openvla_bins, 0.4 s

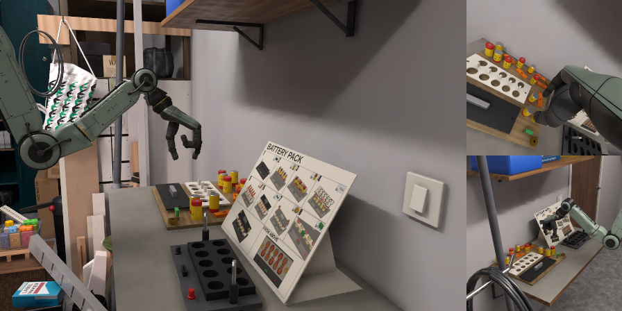R -154 -3 1202, -2 98 21, 97 -3 23, 26, tips 20 25 149, 20 87 150, 8 52 90, -14 48 80. Base. Camera 453, 2 -98 -20

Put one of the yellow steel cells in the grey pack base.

139 152 129 127 181 138 56 128 128 128 128 128 128 128 128 128 128 128 128 128 128 128
